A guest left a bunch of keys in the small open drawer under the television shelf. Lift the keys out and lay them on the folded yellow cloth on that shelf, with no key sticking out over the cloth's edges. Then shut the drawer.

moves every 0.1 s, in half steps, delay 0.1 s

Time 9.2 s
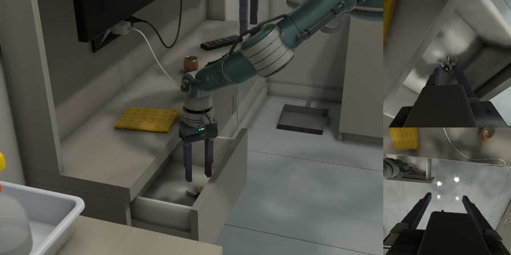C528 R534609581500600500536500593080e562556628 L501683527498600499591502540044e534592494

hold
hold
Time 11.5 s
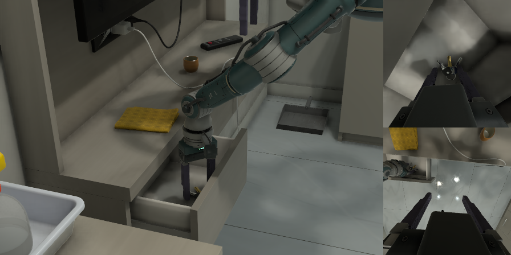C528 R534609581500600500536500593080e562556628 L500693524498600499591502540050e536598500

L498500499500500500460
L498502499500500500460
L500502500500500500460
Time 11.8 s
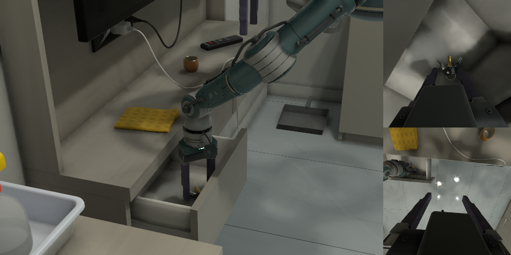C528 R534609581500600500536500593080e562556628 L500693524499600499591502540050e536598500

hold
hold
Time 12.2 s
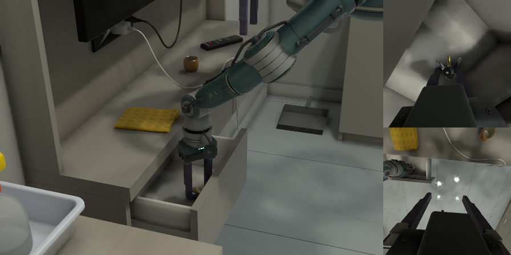C528 R534609581500600500536500593080e562556628 L500693524499600499591502540036e536598500

L500504500500500500490
L500504500500500500490
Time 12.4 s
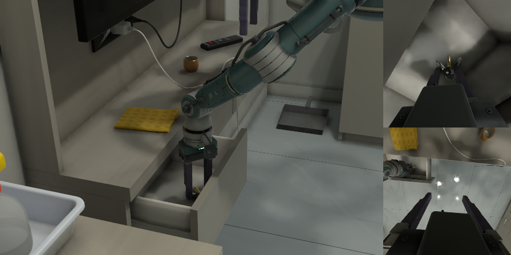C528 R534609581500600500536500593080e562556628 L500693524499600499591501540036e536598500

hold
hold
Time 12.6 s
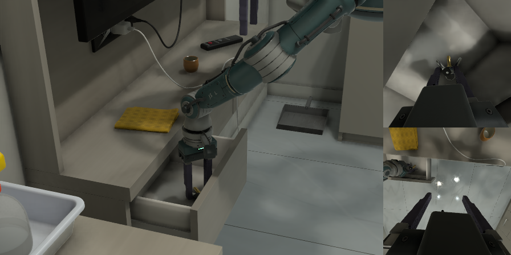C528 R534610581500600500536500593080e562556628 L500693524499600499591502541036e536598500

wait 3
L499480502
L499452502502500501500
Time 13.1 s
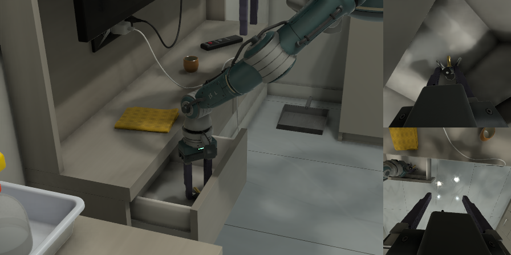C528 R534610581500600500536500593080e562556628 L500693524499600499591502540036e536598500

L494414504505496503500
L493392506507494503500
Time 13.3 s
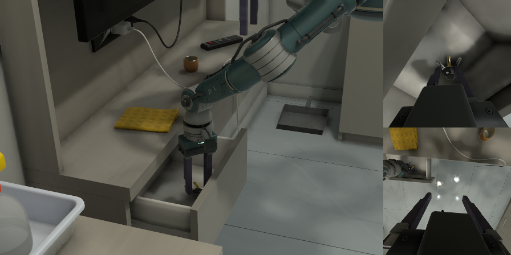C528 R534609581500600500536500593080e562557628 L500688525498600500591502541036e536596497

L491378509507494503500
L490376511507494503500
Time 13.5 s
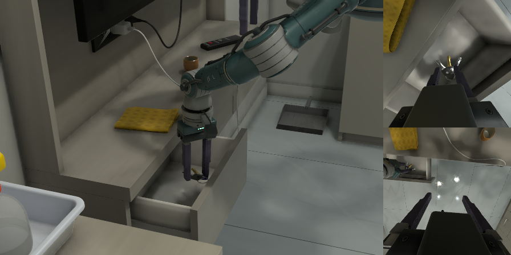C528 R534609581500600500536500593080e562556628 L499678525496600502590503543036e535591491

L487374514510492502500
L483378518510492502500
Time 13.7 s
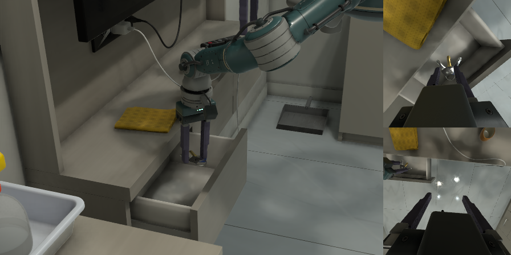C528 R534609581500600500536500593080e562556628 L498666526495600504590503544036e535586485

L463394536512490503500
L443414555511490505500
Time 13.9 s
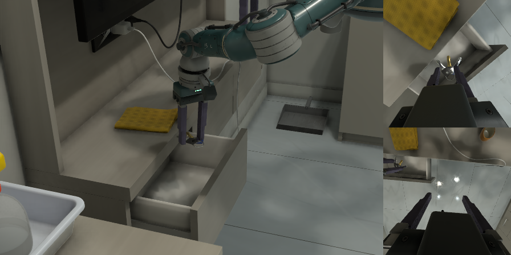C528 R534609581500600500536500593080e562556628 L497655528493600507588502547036e535582482

L423442574513490506500e464488558
L414464583513490506500e460492581
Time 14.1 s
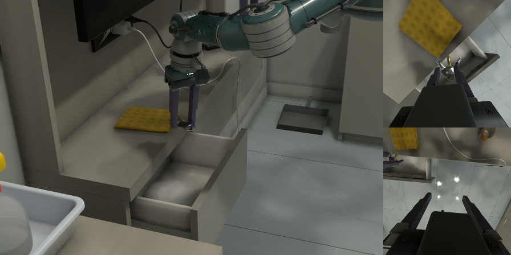C528 R534609581500600500536500593080e562556628 L491647533492599511586502550036e533579484

L409480585514490507500
L412490583513490506500
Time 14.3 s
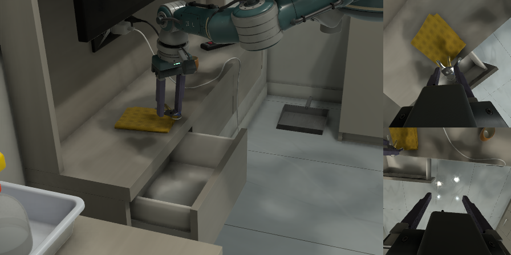C528 R534609581500600500536500593080e562556628 L483644541490598515585501553036e529579491

L433508561510492507500
L460522539
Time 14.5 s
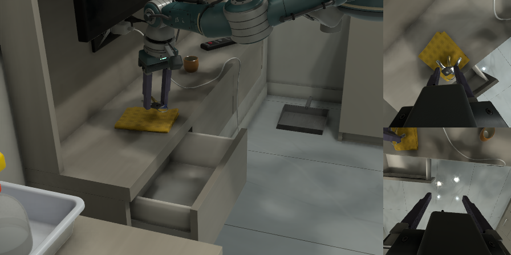C528 R534609581500600500536500593080e562556628 L475644549488598518583500555036e526578501

L482524514
hold
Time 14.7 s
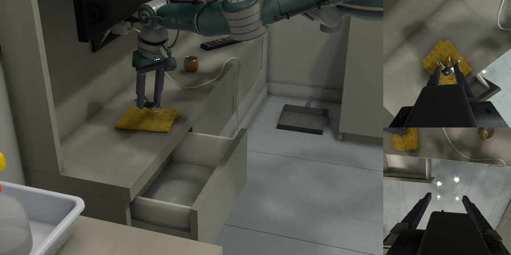C528 R534609581500600500536500593080e562556628 L472646552487597520582500557036e525579507

hold
L500500500
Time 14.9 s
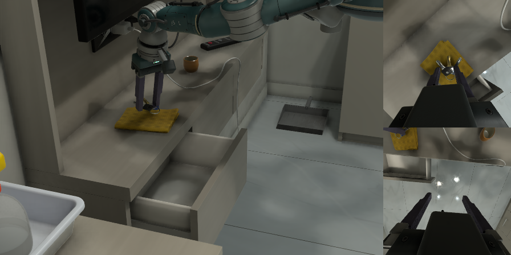C528 R534609581500600500536500593080e562556628 L471647552486597520582500557036e525580509

hold
L500502496500498500507
L497508488
L495516482
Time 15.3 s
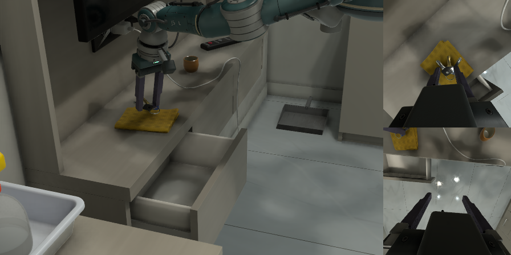C528 R534609581500600500536500593080e562556628 L471647552486597520582501557036e525580509

L497524483
L498526490
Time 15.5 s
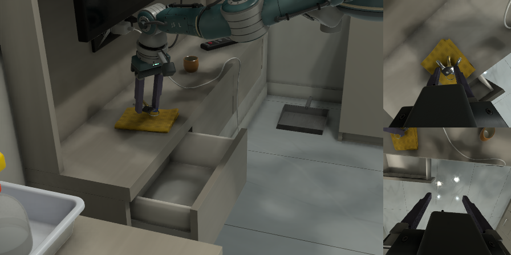C528 R534609581500600500536500593080e562556628 L471648550486597520582500557036e525580508

L500524496
L498516499500502500513
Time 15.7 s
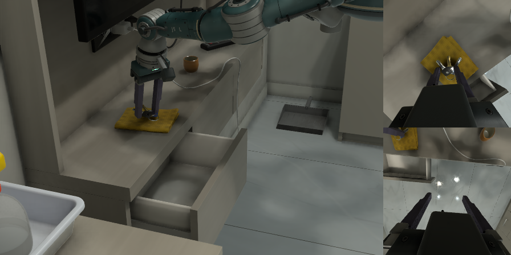C528 R534609581500600500536500593080e562556628 L471651549486597520582500557036e525581508

hold
L500504500500500500500
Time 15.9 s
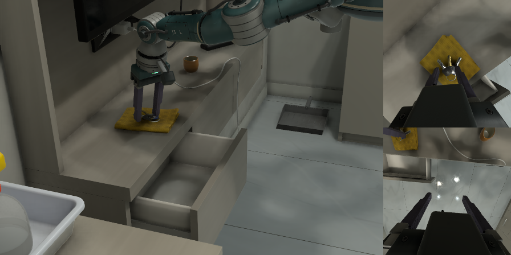C528 R534609581500600500536500593080e562556628 L470652549486597520582500557045e525582509

hold
hold
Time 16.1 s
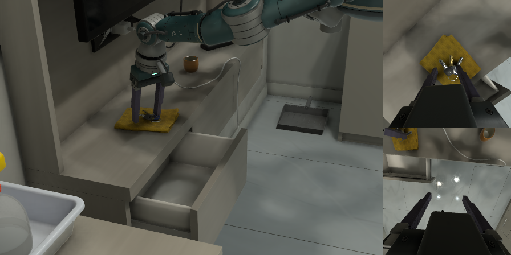C528 R534609581500600500536500593080e562556628 L470652549486597520582500557049e525582509

hold
L501480498
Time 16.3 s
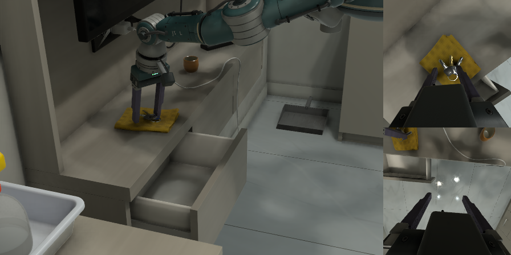C528 R534609581500600500536500593080e562556628 L470653549486597520582500557049e526582509

L504462495500500500490
L519458483503494504500
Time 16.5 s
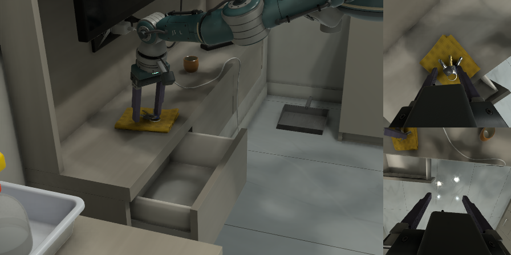C528 R534610581500600500536500593080e562556628 L471651549486597520582500557049e525582509

L540470470506486507500
L563490455509480509500
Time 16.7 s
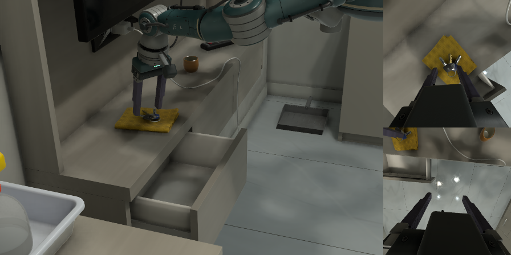C528 R534609581500600500536500593080e562556628 L472647547484597520581501559049e525581505

L578504446510476511500
L589516438512472512474e560488382
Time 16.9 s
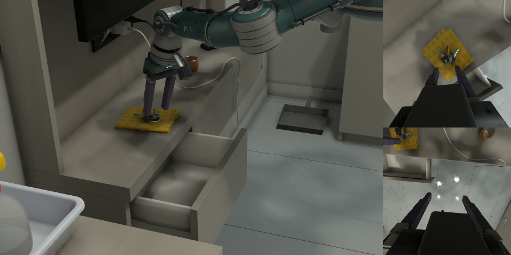C528 R534609581500600500536500593080e562556628 L478646542479595521576502564039e529581493

L595522434512470512500e570482389
L599526432514468513480e571474405
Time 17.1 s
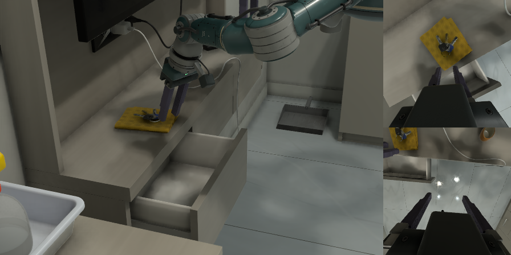C528 R534610581500600500536500593080e562556628 L486647536472593522570504572026e534580482

L597526435512470512500e573474420
L599530436512470512495
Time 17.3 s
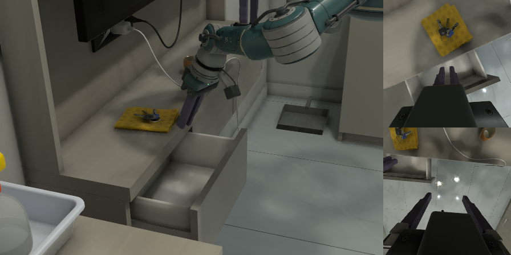C528 R534609581500600500536500593080e562556628 L495650530465591523562504578010e541578473

L597530435512470512500
L595534434512470512495
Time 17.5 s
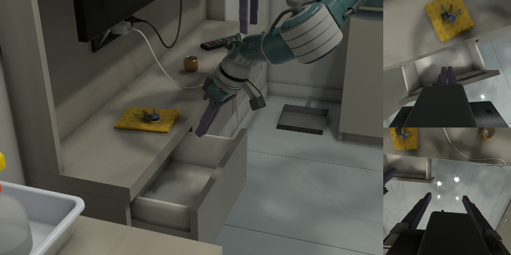C528 R534609581500600500536500593080e562556628 L505653524460589522554503584004e548576466

L592538435512472512500
L578554446510476511500
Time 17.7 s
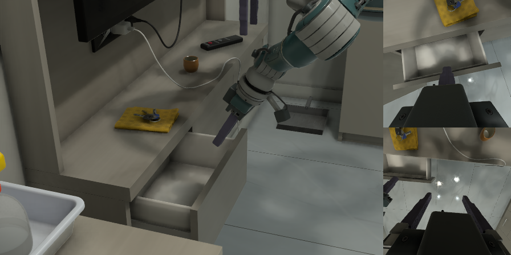C528 R534609581500600500536500593080e562556628 L513656517454586521546502589000e553572462

L552578465509482509500
L520592485
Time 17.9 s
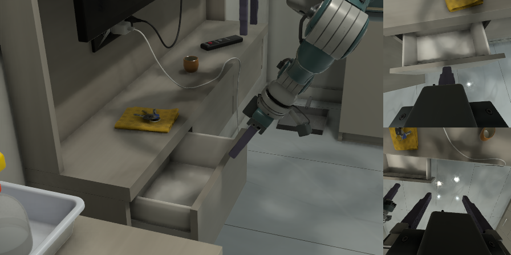C528 R534610581500600500536500593080e562556628 L521661512450584520539501592000e556571460

L490584502
L468558511
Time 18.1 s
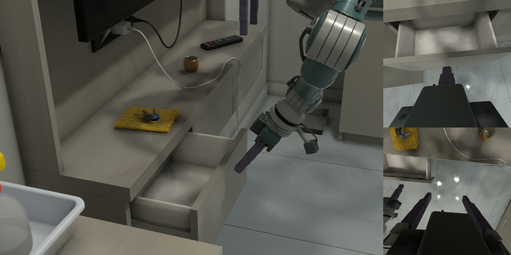C528 R534609581500600500536500593080e562556628 L522670511448583521536500593000e556577461

L457528515499500502500
L447508519
